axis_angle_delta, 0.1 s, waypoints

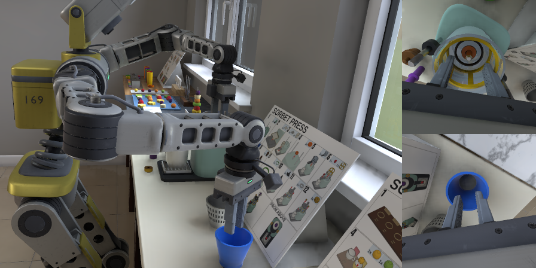R 380 -431 94, 0 0 -100, -76 -64 0, 24. L 464 53 190, 0 1 -100, 22 -98 -1, 52. Base. Camera 142 -1063 497, 22 93 -30, 97 -21 8

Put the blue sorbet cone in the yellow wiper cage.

right position: 0.3 0.0 -1.3; rotation: -0.50 -0.44 0.74 0.5
left position: 0.0 0.0 0.0; rotation: -0.53 -0.44 -0.72 0.8
base: 0.0 0.0 0.0
